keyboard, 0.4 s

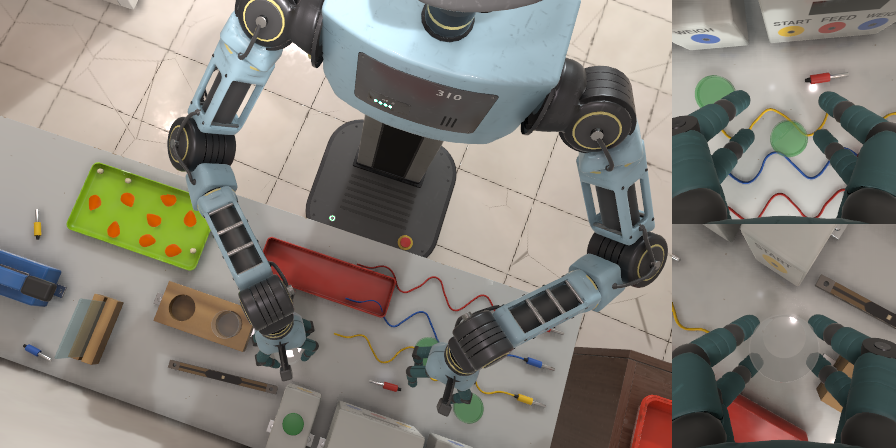R -76 1039 -30, 9 93 -35, -97 0 -24, 37, tips 19 -26 131, 19 27 131, -19 28 131, -19 -26 131. L 191 1020 -84, -16 93 -34, -91 0 41, 53, tips 18 35 131, 19 -34 131, -19 -34 131, -19 35 131. Base. Camera 1136, 1 98 20, 100 -1 0

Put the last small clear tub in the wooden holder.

R> a81 r35 w31 e9 x16 thumb 0 1 0 index 0 -4 -1 middle 0 -4 -1 ring 0 3 -1
